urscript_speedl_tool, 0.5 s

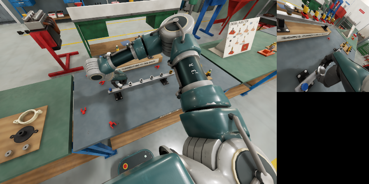R -117 444 387, 0 100 1, 68 -1 73, 25, tips 18 25 124, 24 66 126, 5 66 125, -10 43 56, -22 42 51. Base. Camera 552, 0 80 59, 100 0 0

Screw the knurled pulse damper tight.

speedl(in_tool([-0.001, -0.001, -0.001, 0.01, 0.01, 0.61]), a=5)
rq_move(227)
set_thumb([-0.003, 0.001, 0.000])
set_index([-0.001, -0.002, -0.002])
set_middle([0.000, 0.000, 0.000])
set_ring([0.000, 0.000, 0.000])
set_little([0.000, 0.000, 0.000])
set_base([0.000, 0.000, 0.000])
